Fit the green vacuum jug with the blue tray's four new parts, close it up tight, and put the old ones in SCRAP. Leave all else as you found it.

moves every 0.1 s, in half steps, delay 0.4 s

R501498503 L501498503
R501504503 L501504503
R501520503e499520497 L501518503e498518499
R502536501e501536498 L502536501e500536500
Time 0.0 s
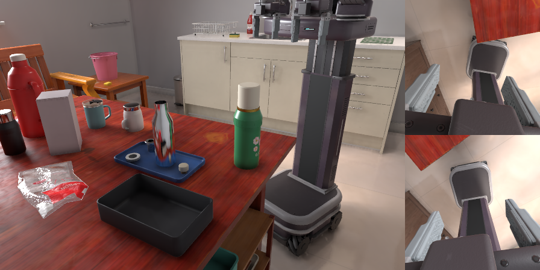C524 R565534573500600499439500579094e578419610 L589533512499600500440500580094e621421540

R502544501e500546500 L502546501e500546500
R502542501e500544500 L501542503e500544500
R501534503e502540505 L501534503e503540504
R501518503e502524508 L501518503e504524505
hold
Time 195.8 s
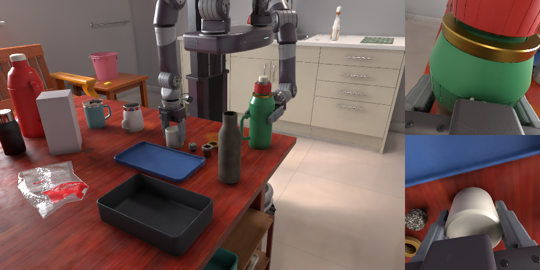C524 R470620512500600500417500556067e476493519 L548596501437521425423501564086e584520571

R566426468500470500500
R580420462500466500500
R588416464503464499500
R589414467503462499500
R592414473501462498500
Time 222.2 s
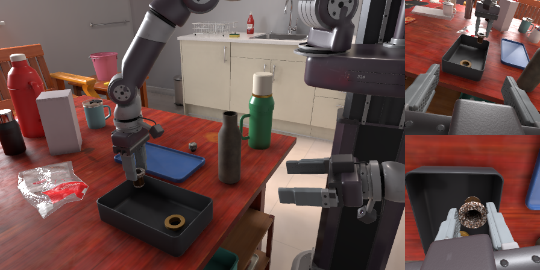C524 R454603418501600501532499595041e501496427 L540579376409521536537501593094e603499360

R504504502499500502520
hold
R502498501500500500500
hold
hold
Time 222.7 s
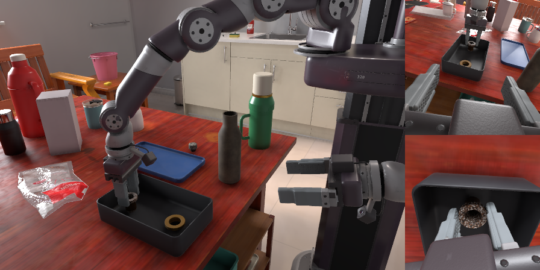C524 R450616413500600500529500596041e501512424 L540579376409521536537501593094e603499360

hold
hold
R504474502
R506452506500502500489
R514450528500512500500
R527462558500524500500
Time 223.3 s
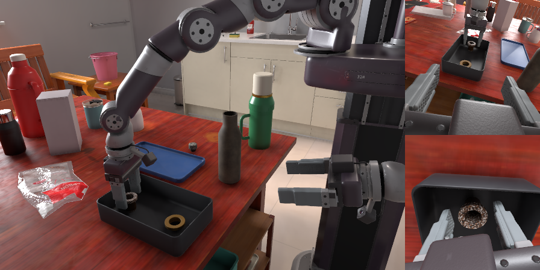C524 R450616413500600500529500596061e501512424 L540579376409521536537501593094e603499360

R540478588500534500500
R550492612500544500500
R556500622501548498500
R558502623501550498500
R556506622501554498500
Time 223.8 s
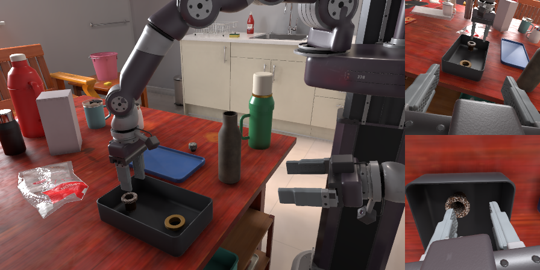C524 R454607421499600500540500592050e501500427 L540579376409521536537501593094e603499360

R555508624500556500500
R556510622500556500500
R556512622503558499500
R553514623503558499500
R553514620501556498500
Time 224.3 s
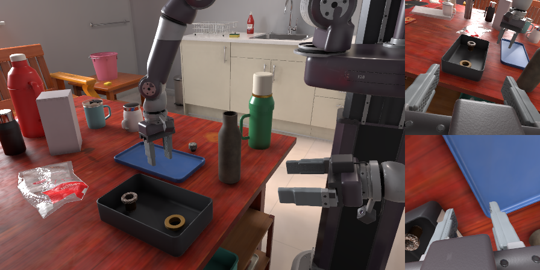C524 R468608453500600499577501564050e503491447 L540579376409521536537501593094e603500360

R552512613501554498500
R546510603503548499500
R535508578503536499500
R524504552502524501500
R513502526502512501500
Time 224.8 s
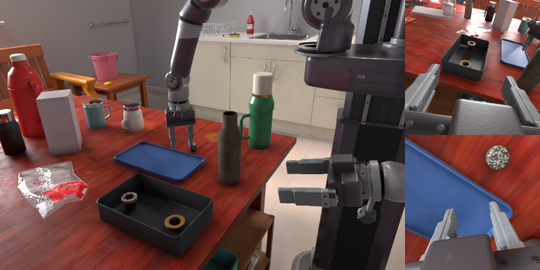C524 R482612484500600499598500518050e509492470 L540579376409521536537501593094e603500360

R504500509
hold
hold
hold
hold
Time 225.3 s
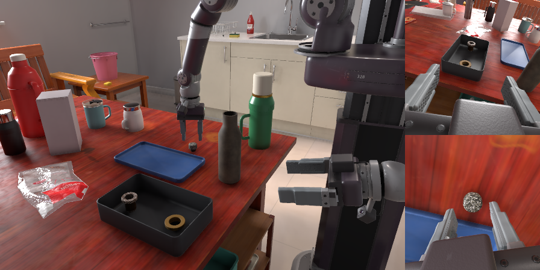C524 R489614499500600499600500493050e515494482 L540579377409521536537501593094e603500360

R504516502
R504534505501500498500
R503538504
R502530501
R503516499
R502504501
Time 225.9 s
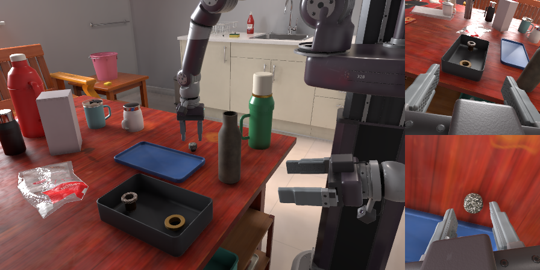C524 R489615500500600500600500494050e515496482 L540579376409521536537501593094e603499360

hold
R503498499499500502472
hold
R502498501500500500500
hold
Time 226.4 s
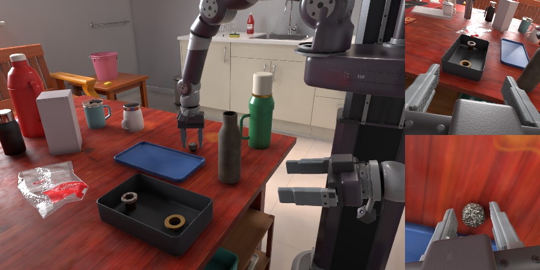C524 R489622500501600500600499494050e515502483 L540579376409521536537501593094e603500360

hold
hold
R501476498500500500490
R501454498
R500440491
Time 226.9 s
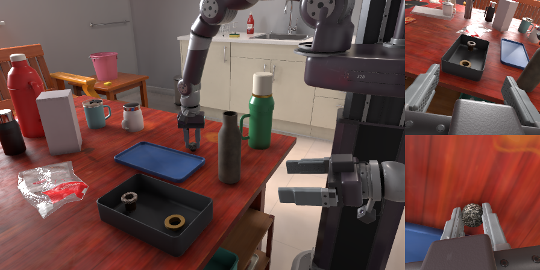C524 R489622500500600500600500494030e515502483 L540579376409521536537501593094e603500360

R495440479500502500500
R483450452500508500500
R472464423498514499500
R464474400498518499500
R460476389500518500500
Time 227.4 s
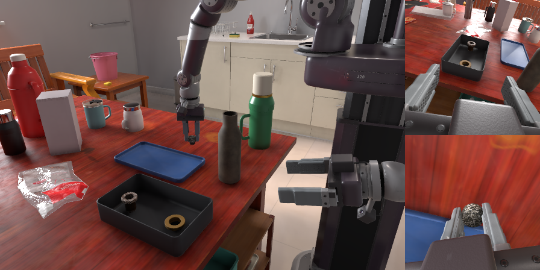C524 R489613499500600500600500493029e515495482 L540579377409521536537501593094e603500360

R459476384500518500500
R459478384498518499500
R457476383497518501500
R457478383499518502500
R459480384499520502500
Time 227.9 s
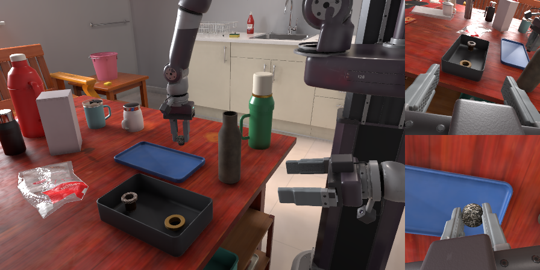C524 R480604476500600501598500480029e510485467 L540579376409521536537501593094e603500360

R458486386497520501500
R458500386497520501500
R460518389500522500500
R468548414499518502500
R479572443499512502500
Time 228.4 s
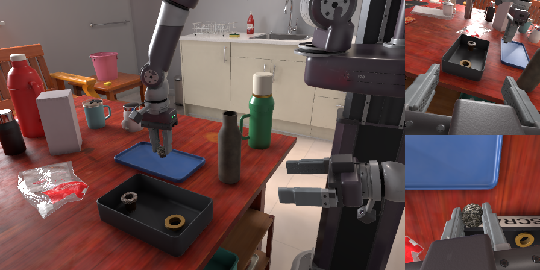C524 R468599445500600501593500463029e505482445 L540579376409521536537501593094e603499360

R490578472
R499572490
R503554499
R502536501
R502518501
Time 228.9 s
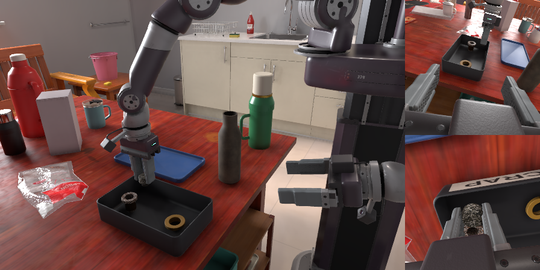C524 R459610423501600501586499450029e501496430 L540579376409521536537501593094e602499360

R502504501499502502521
hold
hold
hold
hold
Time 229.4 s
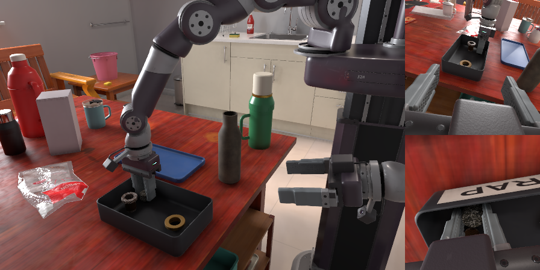C524 R459621422500600500586500450035e501508429 L540579376409521536537501593094e603499360

hold
R502476501
R504454502500500500510
R511440506
R522434510
R544428520500504500500
R566424529500508500500
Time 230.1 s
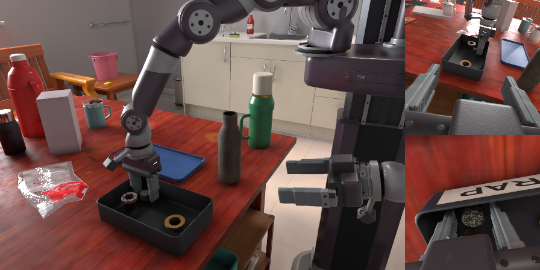C524 R459620422500600500586500449050e501507429 L540579376409521536537501593094e603499360

R579418534500508500500
R585416536501508498500
R587414536501508498500
R588416539499508497500
R588416539499508497500
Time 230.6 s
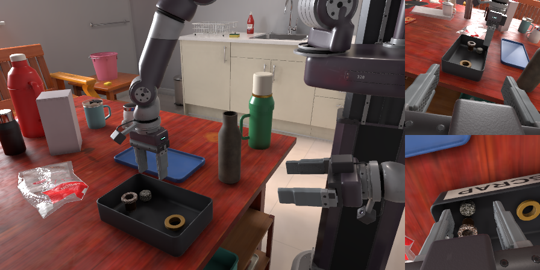C524 R467603426499600500585501447060e504486431 L540579376409521536537501593094e603500360

R588418539501510498500
R591422538501510498500
R594430540500510496500
R592452539500514496500
R584474537501516498500
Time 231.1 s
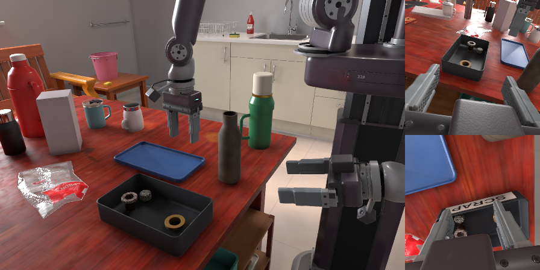C524 R489581435499600499581501441060e519459437 L540579376409521536537501593094e602500360

R566488529501514498500
R546492521501510498500
R526496510
R511498504501502498500
hold
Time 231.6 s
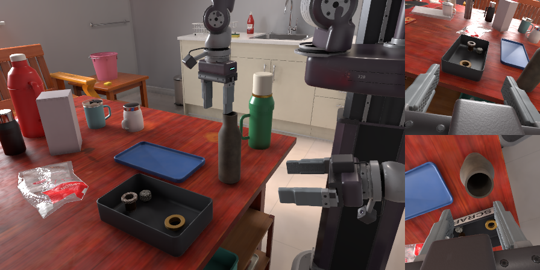C524 R512566445499600500573500432060e537443444 L540579376409521536537501593094e602500360

hold
R506514501
R510532503
R509544505
R505544503
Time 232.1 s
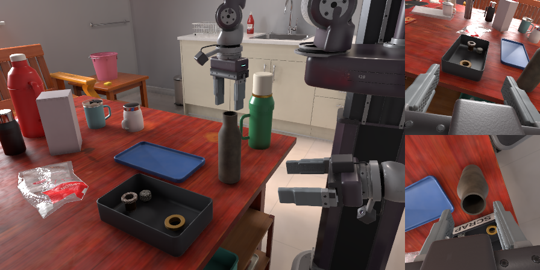C524 R518565448500600500570500429060e540442445 L540579376409521536537501593094e602500360

R504538502
R504526500
R504512500
hold
hold
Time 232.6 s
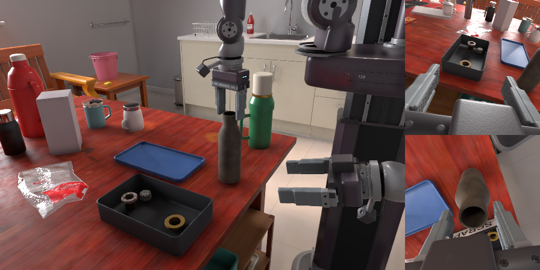C524 R519574449500600500570500428060e534448447 L540579376409521536537501593094e602499360

R502498501500500500477
Re507502499
hold
R502500501500500500494
hold
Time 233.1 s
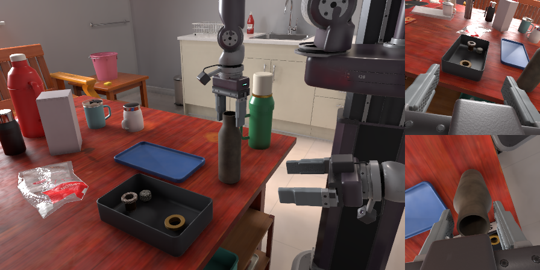C524 R520578448500600500570500429060e531451447 L540579376409521536537501593094e602500360

hold
R503478499
R501454498
R490442492500496500500
R475440479500490500500
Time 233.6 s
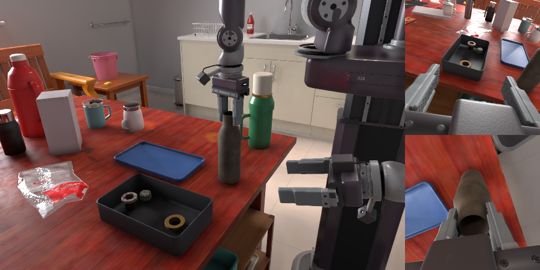C524 R520578449500600500570500429041e532452447 L540579376409521536537501593094e602500360

R446448461499480502500
R422456443499470502500
R407462433499466502500
R403462428499464502500
R401466427499466502500
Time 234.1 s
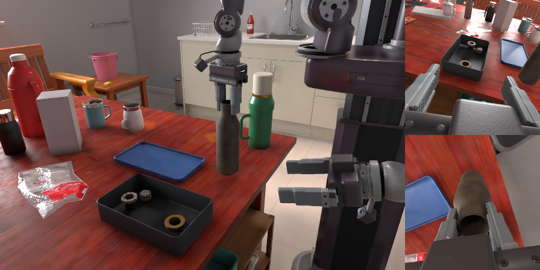C524 R517567446501600500572500431041e539444444 L540579376409521536537501593094e603500360

R400474425498468504500
R400492425498470504500
R401510427498474504500
R409540434499480502500
R423564444499484502500
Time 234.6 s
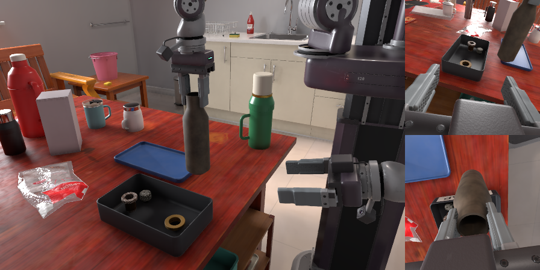C524 R493557429501600501589499455041e533443435 L540579376409521536537501593094e602499360

R453576465498490504500
R483572486
R499556497
R504536500
R504518502
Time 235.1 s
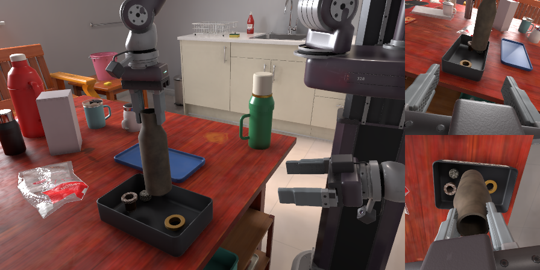C524 R469563411501600501597499475041e517458424 L540579376409521536537501593094e603499360

R502504501500500500520
R502502501
hold
hold
hold
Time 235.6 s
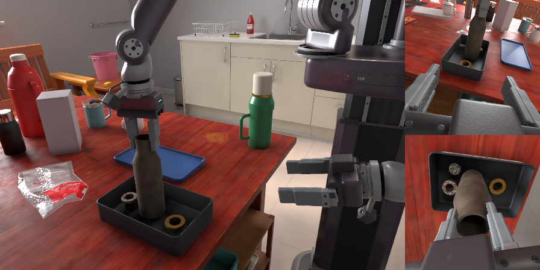C524 R466576409500600500597500476041e512468422 L540579376409521536537501593094e603499360

hold
hold
hold
R502474501
R504448502500500500533
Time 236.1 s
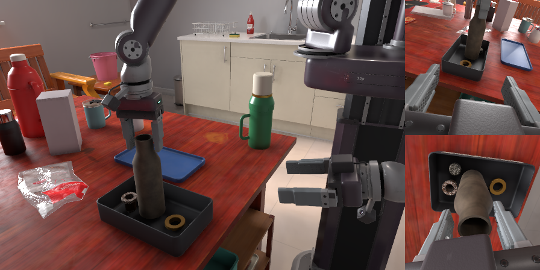C524 R466577409500600500597500476061e512468422 L540579376409521536537501593094e603499360

R510428503
R519424506
R547430514
R573440524
R588448528
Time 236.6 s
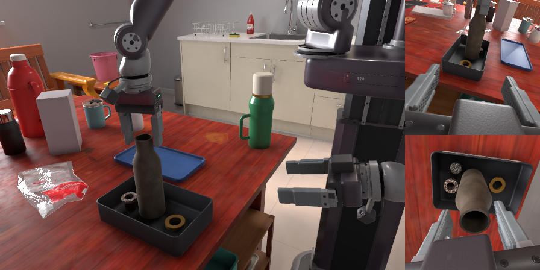C524 R466572409500600500597500476079e513465423 L540579376409521536537501593094e603499360

R588452528
R571464521
R550476516
R526488507
R510494503
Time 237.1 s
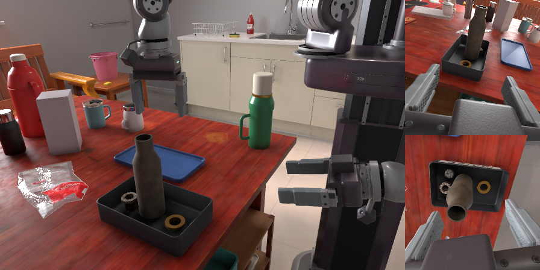C524 R479555413499600500597501476094e527448427 L540579376409521536537501593094e603500360

hold
hold
R504498502
hold
hold
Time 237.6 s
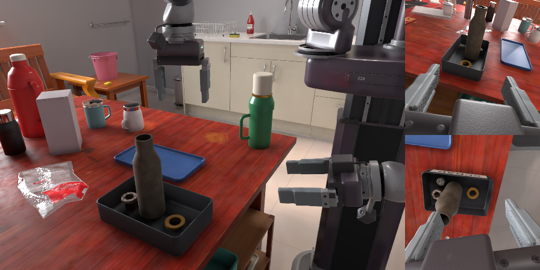C524 R490550416500600500597500476094e536441429 L540579376409521536537501593094e602500360

hold
hold
hold
hold
hold
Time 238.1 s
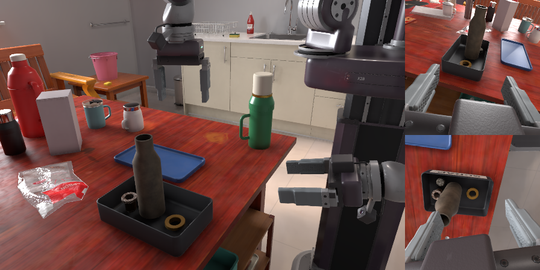C524 R490550417500600500597500476094e536441429 L540579376409521536537501593094e603499360

hold
hold
hold
hold
hold
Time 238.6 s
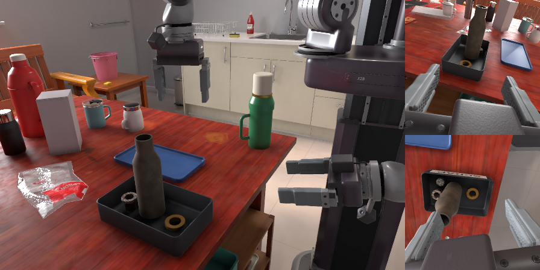C524 R490550417500600500597500476094e536441429 L540579376409521536537501593094e603499360

done
